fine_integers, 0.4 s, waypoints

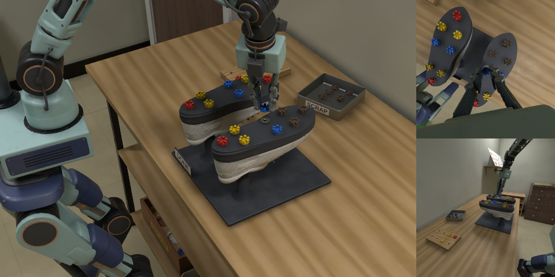R 488 -282 251, 14 16 -98, 75 -66 0, 22. Base. Camera -14 -1314 1044, 26 74 -62, 93 -37 -6
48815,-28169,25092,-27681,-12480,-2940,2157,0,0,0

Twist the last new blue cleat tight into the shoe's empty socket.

48911,-28150,24120,-27700,-12475,-2920,0,-10,-17,0
